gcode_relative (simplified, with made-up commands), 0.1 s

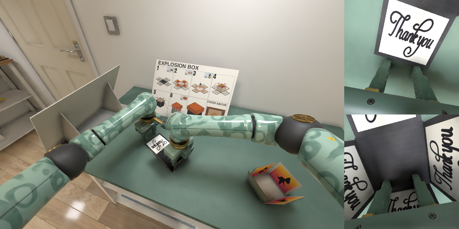R 467 -29 814, 0 0 -100, 70 -72 0, 40. L 598 103 813, 7 4 -100, -74 67 -2, 40. Base. Camera 171 -1 1326, 75 -1 -66, -1 -100 0

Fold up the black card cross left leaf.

T1 G91 G1 X0.0 Y0.0 Z0.0 A0.0 B0.0 C0.0 S39.8
T2 G91 G1 X1.2 Y0.3 Z1.2 A2.7 B2.5 C0.1 S40.2
